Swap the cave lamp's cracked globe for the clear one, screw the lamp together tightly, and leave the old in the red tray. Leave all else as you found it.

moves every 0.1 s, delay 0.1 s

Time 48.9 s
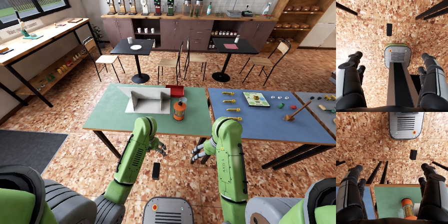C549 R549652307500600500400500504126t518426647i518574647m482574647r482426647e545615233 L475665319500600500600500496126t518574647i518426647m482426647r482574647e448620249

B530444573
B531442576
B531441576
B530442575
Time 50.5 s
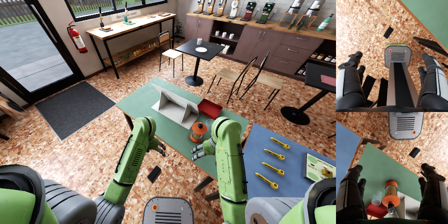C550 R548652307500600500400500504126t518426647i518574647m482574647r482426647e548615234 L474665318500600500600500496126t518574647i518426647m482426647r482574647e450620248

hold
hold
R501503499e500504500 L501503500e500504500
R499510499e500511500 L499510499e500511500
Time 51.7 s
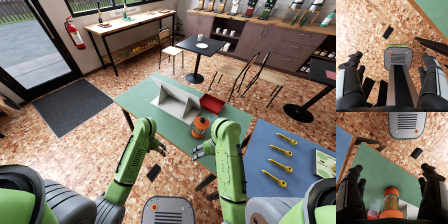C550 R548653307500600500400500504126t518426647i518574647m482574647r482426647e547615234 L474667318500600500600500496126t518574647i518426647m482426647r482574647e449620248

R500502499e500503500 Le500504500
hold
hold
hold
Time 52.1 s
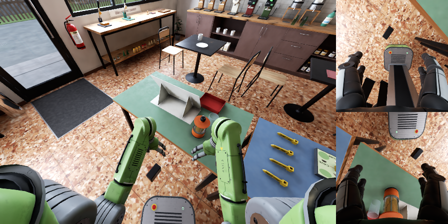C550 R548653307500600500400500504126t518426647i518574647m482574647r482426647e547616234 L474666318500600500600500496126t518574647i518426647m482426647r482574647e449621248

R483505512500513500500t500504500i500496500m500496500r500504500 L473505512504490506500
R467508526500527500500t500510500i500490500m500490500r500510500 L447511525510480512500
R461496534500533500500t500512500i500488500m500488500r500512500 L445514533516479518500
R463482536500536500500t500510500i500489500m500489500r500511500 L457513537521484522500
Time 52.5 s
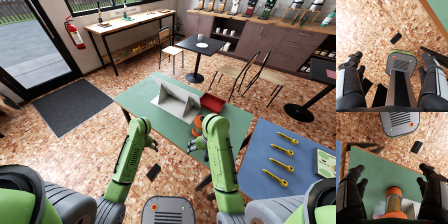C550 R537654316500600499407501535113t518435647i518565647m482565647r482435647e547619245 L457670328483598511597514519126t518574647i518426647m482426647r482574647e449625248

R468479540501542500500t500507500i500490500m500490500r500511500 L480507539527492522500
R474480543502548501500t500506500i500489500m500489500r500511500 L505500540531500519500
R487480544502550501500t500505500i500489500m500489500r500511500 L531493537532508514500
R501478544501551501500t500506500i500490500m500490500r500510500 L551489533532514509500
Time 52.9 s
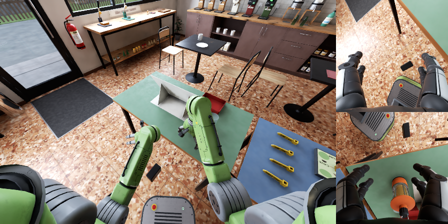C550 R527645334501600499450501587092t518444647i518552647m482552647r482448647e542610264 L457671346458578547590529532126t518574647i518426647m482426647r482574647e450633247

R513477544501551501500t500507500i500496500m500496500r500504500 L564487524530518503500
R522477542502550500500t500508500i500496500m500496500r500504500 L569487514527520499500
R532481539502548500500t500499500i500496500m500496500r500504500 L572487505523520496500
R541486535502544500500t500510499i500478497m500478497r500522497 L572488497520521494500
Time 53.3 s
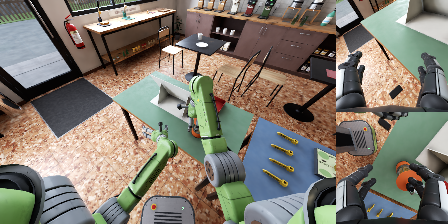C550 R533637351500600499514501599080t518451647i518547647m482547647r482453647e542603278 L482665354472554579596522519126t518574647i518426647m482426647r482574647e449637246

R547491531502540500500t500501500i500499500m500499500r500500499e517490527 L572490488517522493500
R547495526502535499500t500508499i500494499m500494499r500505499e518488521 L571491481514522492500
R530497515502522499500t500499500i500511501m500511501r500489501e512494513 L569491475512522491500e498505499
R511498504e505500505 L566492470511523491500e497501498
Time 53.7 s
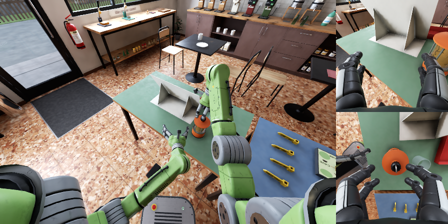C550 R552633363500600499564501576067t518456647i518539646m482539646r482461646e548596290 L513659349503535594599510493126t518574647i518426647m482426647r482574647e448639245

Re501501500 L557495468508521492500e496501498
L546501469506519493500e497504499
R499499499500500500500 L534513480504514495500
L523527492502508497500
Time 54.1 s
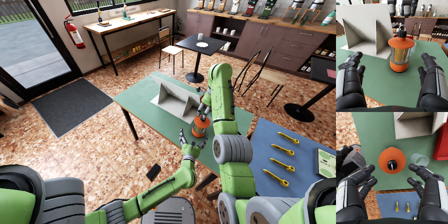C550 R553633364500600500567500575075t518455647i518545647m482545647r482455647e549595291 L537658337532522592594502467126t518574647i518426647m482426647r482574647e448640245

L513538501501504498500
L507542505
L502527504
hold
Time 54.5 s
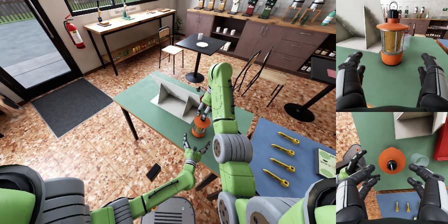C550 R553633364500600500567500575075t518455647i518545647m482545647r482455647e549595291 L542674338536520591593500463126t518574647i518426647m482426647r482574647e452643247

L499500499
R499499498
R499501499t500503500i500498500m500498500r500503500 L500500501t500497500i500503500m500503500r500497500
R500508499t500508500i500492500m500492500r500508500 L505505510t500495500i500505500m500505500r500495500
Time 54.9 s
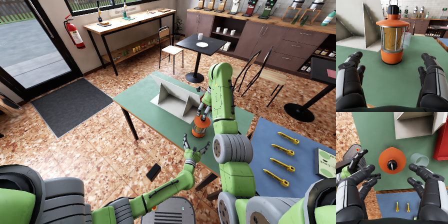C550 R553633364500600500567500575075t518455647i518545647m482545647r482455647e549595291 L542675338537520591593500462126t518574647i518426647m482426647r482574647e452643248

R500515499t500512500i500488500m500488500r500512500 L509510520500499500500t500495500i500505500m500505500r500495500
R500516499t500512500i500488500m500488500r500512500 L511512524500498500500t500496500i500504500m500504500r500496500
R499513499t500512500i500488500m500488500r500512500 L511512524500498500500t500493502i500511503m500511503r500489503
R499511499t500501500i500498500m500498500r500502500 L509510521499498500500t500500499i500501500m500501500r500499500
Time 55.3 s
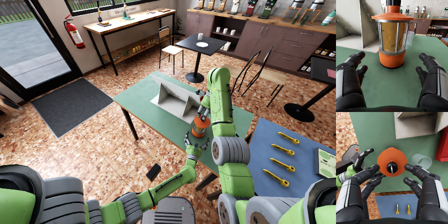C550 R553639364500600500567500575051t518467647i518534647m482534647r482466647e549599291 L546679347535520591593500464119t518568647i518432647m482432647r482568647e459644252

R499511499t500510498i500485497m500485497r500514497 L507507518t500497501i500507501m500507501r500493501
R499511498t500503500i500497500m500497500r500503500 L506505516t500490502i500517502m500517502r500483502
R499510498t500505500i500495500m500495500r500505500 L505504515t500501500i500497499m500497499r500503499
R499511499t500510497i500486496m500486496r500514496 L505504515
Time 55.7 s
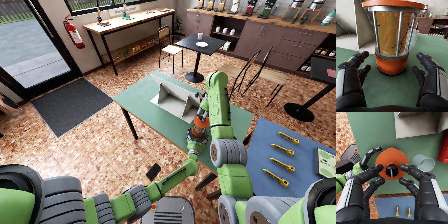C550 R553644364500600500567500575034t518475646i518525646m482525646r482475646e549603290 L550683355534521592594500466100t518560649i518444649m482444649r482556649e467643258

R499510499t500501500i500499500m500499500r500501500 L505504516
R499506499r500498501 L505505515t500503499
Rt500495502i500507502m500507502 L505504514
L502502509
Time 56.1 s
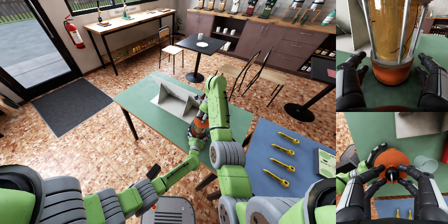C550 R553648364500600500567500575031t518476646i518523646m482523646r482476646e549607290 L553685363534521592594500466117t518567647i518434647m482434647r482566647e474641264

L500500502500500500500
Rt500499500
hold
hold
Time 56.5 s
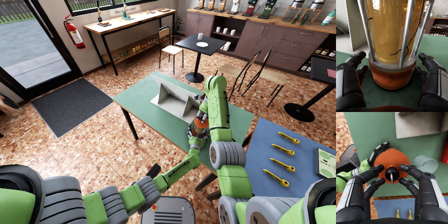C550 R553648364500600500567500575033t518475646i518524646m482524646r482475647e549607290 L553685364534521592594500466118t518567647i518433647m482433647r482566647e475640265

hold
R499499499 L499498499
hold
R498498498
hold
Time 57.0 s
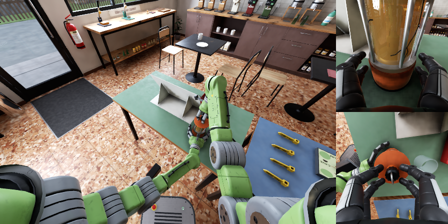C550 R553648364500600500567500575034t518475646i518524646m482524646r482475647e549607290 L553685364534521592594500466118t518567647i518433647m482433647r482566647e475640265

hold
hold
R500500500t500505500i500495500m500495500r500506500 Lt500493500i500505500m500505500r500495500
R501500500t500511500i500490500m500490500r500512500 Lt500488500i500510500m500510500r500490500
Rt500512500i500489500m500489500r500513500 L499500499t500488500i500511500m500511500r500489500
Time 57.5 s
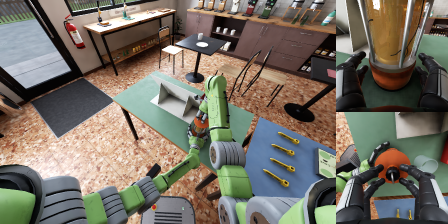C550 R553648364500600500567500575032t518476646i518524646m482524646r482476647e549607290 L553685364534521592594500466116t518566647i518434647m482434647r482566647e475640265

R500500499t500503500i500498500m500498500r500502499 Lt500492500i500510500m500510500r500490500
R499500499t500509496i500487495m500487495r500514494 Lt500495500i500511500m500511500r500489500
Rt500519490i500472485m500472485r500529484 Lt500496500i500510500m500510500r500490500
Rt500526486i500463478m500464478r500538477 Lt500495500i500504500m500504500r500501500
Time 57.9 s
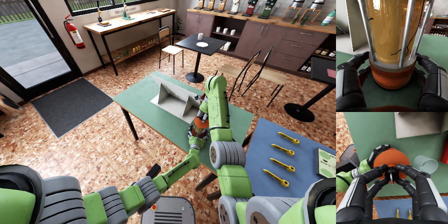C550 R553648364500600500567500575012t519487645i518515645m482512645r482487645e549607290 L553685364534521592594500466088t518553647i518449647m482448647r482553647e475640265

Rm500469481r500533479 Lt500500501i500507500m500508500r500492500
Rt499524486i500462476m500468479r500534477 Lt500486500i500529497m500529497r500470497
Rt499523487i500464477m500470480r500532479 Lt500471497i500548489m500548490r500450490
Rt499517491i500471484m500478487r500524486 Lt500465495i500553485m500553486r500445486
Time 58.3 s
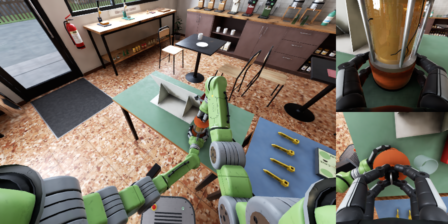C550 R553648364500600500567500575007t520490644i518513645m482506643r482493643e549607290 L552685364534521592594500466085t518552647i518450647m482449647r482552647e474640265

Rt498519490i500469482m500476485r500526484 Lt500467495
Rt498520489i500466480m500474483r500529482 Li500552486r500447487
R498497499500496500500t498521488i500465479m500473482r500529481 Lt500469496i500550487m500551487r500449488
R498497499500476500500t498522488m500472482r500530481 Lt500471497i500548489m500548489r500451490
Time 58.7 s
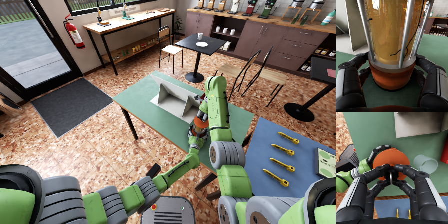C550 R553648364500600500567500575006t520490644i518513645m482506643r482493643e549607290 L553685364534521592594500465083t518550647i518451647m482450647r482551646e474640265

R498497499500454500500m500473482 Lt500473497i500545490m500546490r500454491
R498497499500444500500t498521489i500466480m500474483r500529482 Lt500475498i500543491m500543492r500456492
R498497499500443500500 Lt500476498i500541492m500542493r500458493
R498498499500442500500t498519490i500468482m500476485r500527484e500486499 Lt500477498i500540492m500540493r500459493
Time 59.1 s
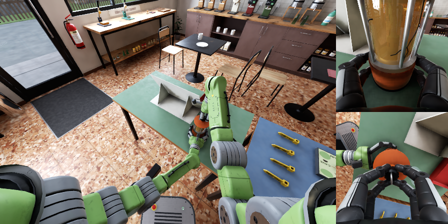C550 R553648364501600500505500600006t520491644i518513645m482506643r482494644e549604289 L553685364534521592594500465083t518550647i518451647m482450647r482551646e474640264

R498498498499442500500t498518491i500469483m500477486r500525485 Lt500478498i500539493r500460494
R499498498499443500500t498517491i500470484m500479487r500524486 Lm500539493
R499498498500443500500t498516492i500471485m500480488r500523487
R499498498500442500500t498515492i500472486m500481489r500521488
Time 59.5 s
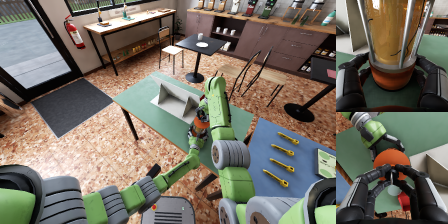C550 R553649364500600500435500576006t520491645i518513645m482506643r482494644e549600288 L553686364534521592594500466083t518550647i518451647m482450647r482551646e475640265

R499498498499442500500i500473486e500495501
R499498498499443500500t498514493i500474487m500482490r500520489
R500498498500443500500m500483490e500499502
R500498498500443500500r500519489
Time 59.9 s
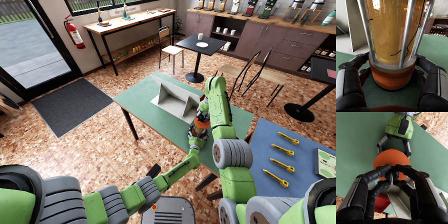C550 R553649364500600500401500488007t520491645i518513645m482506643r482494644e549598287 L553686364534521592594500466083t518550647i518451647m482450647r482551646e475641264

R500498498500443499500i500475488m500483491e500499502
R500498498500442499500e500501502
R501498498500442500500e500500502
R501498499500443500500t498513493m500484491r500518490e500499502
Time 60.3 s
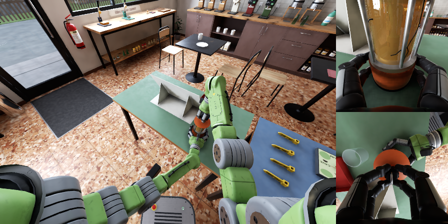C550 R553648364500600500445500416007t520491645i518513645m482506643r482494644e549597288 L553685364534521592594500466083t518550647i518451647m482450647r482551646e475640265

R501498499500443499500e500499502
R501498499501442499500e500499501
R501498499501443500500e500500501
R501498499500443500500e500501502
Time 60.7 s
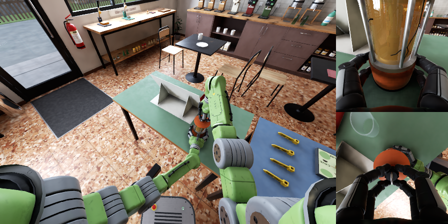C550 R553648364500600500529500404007t520491645i518513645m482506643r482494644e549597288 L553685364533521592594500466083t518550647i518451647m482450647r482551646e475640265

R501498500500442499500e500500502
R500498500501442499500e500499502
R500498500501443500500e500500501
R500498500500443500500e500498502
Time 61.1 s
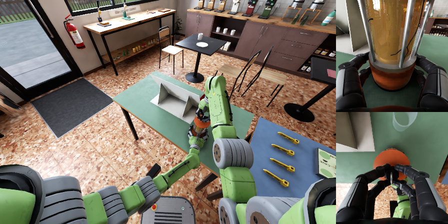C550 R553648364500600500592500460007t520491645i518513645m482506643r482494644e549597288 L553685364533521592594500466083t518550647i518451647m482450647r482551646e475640265

R500498500500446500500e500499502
R499498500501466500500
hold
R499498500500498500500
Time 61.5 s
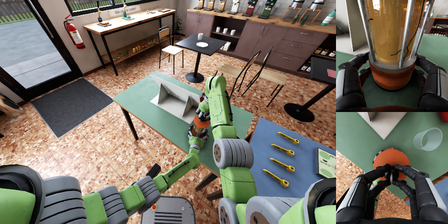C550 R553648364500600500598500520007t520491645i518513645m482506643r482494644e549597288 L553685364533521592594500466083t518550647i518451647m482450647r482551646e475640265

hold
hold
R499498500501503499500t499512494i500476489
R499498500501506499500t499507496i500483492m500491495r500511494
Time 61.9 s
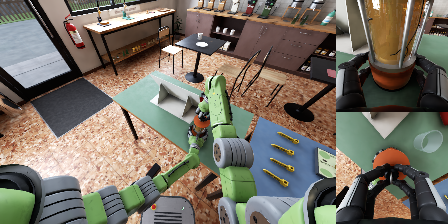C550 R553648364500600500598500521007t520491645i518513645m482506643r482494644e549597288 L553685364534521592594500466083t518550647i518451647m482450647r482551646e475640265

R499498500500513500500t499496500i500497499m500505501r500496500
R499498500500522500500t499489502i500507501m500515503r500486503
R499498499500537500500t499488502i500509501m500517503r500484503
R499498499501551500500t498489502i500510501m500517503r500484503
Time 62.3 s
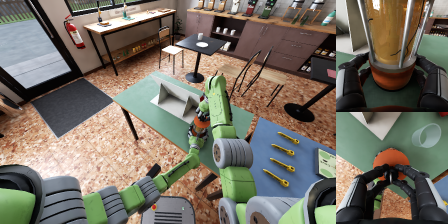C550 R553648364500600500600500496016t520484646i518516646m482513645r482488645e549599288 L553685364534521592594500466083t518550647i518451647m482450647r482551646e475640265

R499499499501557500500t499495500m500507501r500488501
R499500499500558500500t499500500i500502500m500501500r500497500
R499500499500557500500i500499500r500501500
R499499499500557500500r500503500
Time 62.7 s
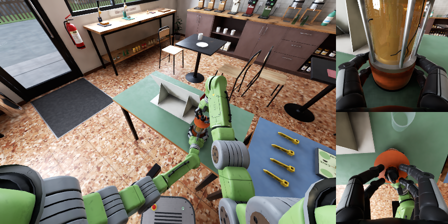C550 R553648364500600500571500430031t519476647i518523647m482524647r482475647e549602289 L553685364534521592594500466083t518550647i518451647m482450647r482551646e475640265

R499499499500556500500
R500499499500556500500
R499499499500557500500r500501500e500503503
R499499499500557500500
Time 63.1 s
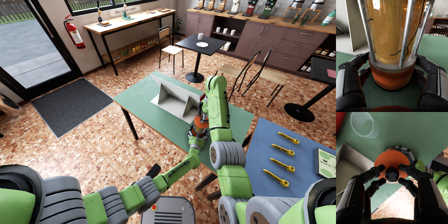C550 R553648364500600500494500400028t518478647i518522647m482523646r482477647e549607290 L553685364534521592594500466083t518550647i518451647m482450647r482551646e475640265

R499499498500556500500e500501501
R499500499500556500500e500498501
R499499499500556500500e500498501
R499499499500557500500e500500501
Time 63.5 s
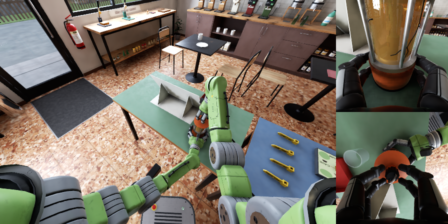C550 R553648364500600500421500439028t518478647i518522647m482523646r482478647e549608290 L553686364534521592594500466083t518550647i518451647m482450647r482551646e475640265

R500499499500557500500e500500501
R500499499500556500500e500500502
R499499499500556500500e500500501
R499499499500557500500e500499501
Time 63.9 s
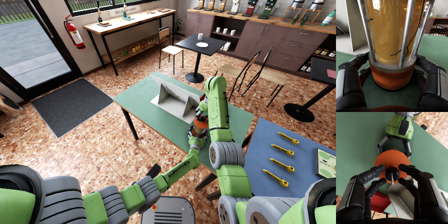C550 R553648364500600500405500531028t518478647i518522647m482523646r482478647e549608290 L553686364534521592594500466083t518550647i518451647m482450647r482551646e475640265

R499499499500557500500e500499501
R499499499500557500500e500500501
R499499499501557500500e500501501
R499499499501556500500e500501500
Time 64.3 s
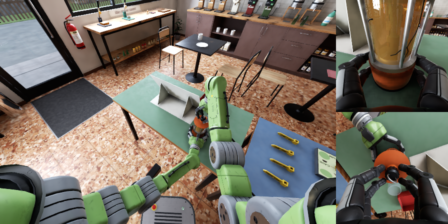C550 R553648364500600500462500592028t518478647i518522647m482523646r482478647e549608290 L553686364534521592594500466083t518550647i518451647m482450647r482551646e475640265

R499499498500556500500e500500501
R500499498500553500500
R500499499500533500500
R499499499500511500500
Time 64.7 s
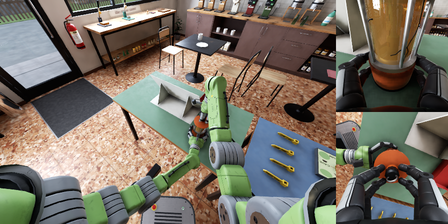C550 R553648364500600500533500594028t518478647i518522647m482523646r482478647e549609290 L553686364534521592594500466083t518550647i518451647m482450647r482551646e475640265

R499499499
hold
Rt500503500i500497500m500498500r500503500
Rt500505500i500495500m500495500r500505500
Rt500505500i500495500r500506500
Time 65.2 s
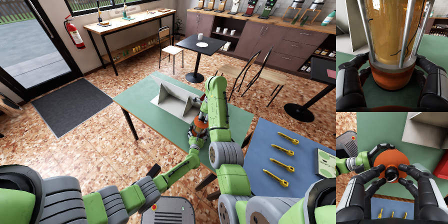C550 R553648364500600500542500591027t518478647i518522647m482522646r482478647e549609291 L553686364534521592594500466083t518550647i518451647m482450647r482551646e475640265

Rt500505500i500495500m500495500r500506500
Rt500504500i500495500m500495500r500505500
Rt500501500i500499500m500499500r500502500
Rt500506498i500492497m500492497r500508497
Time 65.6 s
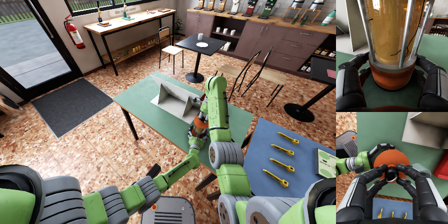C550 R553648364500600500542500591014t518485647i518515647m482516646r482485647e549609291 L553686364534521592594500466083t518550647i518451647m482450647r482551646e475640265

Rt500508497i500489496m500490496r500511495
R499499499500497500500t500505498i500493497m500494498r500507497
R499499499500477500500t500505498i500493498m500495499r500507498
R499499499500456500500i500493497e500489497 Le500501500
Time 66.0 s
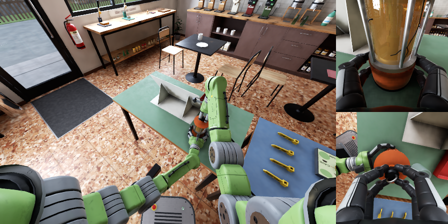C550 R553648364500600500540500592010t518487646i518513646m482512645r482488646e549609291 L553686364534521592594500466083t518550647i518451647m482450647r482551646e475640265

R499499499500446500500t500505498m500495498r500507497
R499499499500444500500i500491497m500494498r500508497
R499499499500444500500t500506497m500494497
R499499499500445500500t500506498
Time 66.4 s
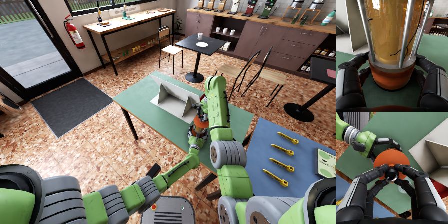C550 R553648364500600500467500594010t519487646i518513646m482512645r482488646e549605290 L553686364534521592594500466083t518550647i518451647m482450647r482551646e475641265

R499499499500445500500
R500499498500444500500i500491496r500509496e500487498 Le500501500
R500499498500444500500m500494498
R499499499500445500500t500504498i500492497r500507497
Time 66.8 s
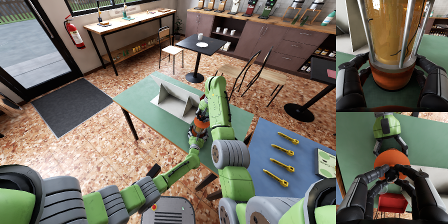C550 R553648364500600500408500538009t519488646i518513646m482512645r482489646e549600288 L553686364534521592594500466083t518550647i518451647m482450647r482551646e475641265

R499499499500445500500e500495500
R499499498500444500500e500500501
R500499499500444500500e500502501
R500499499500445500500t499505498i500490496m500493497r500508497
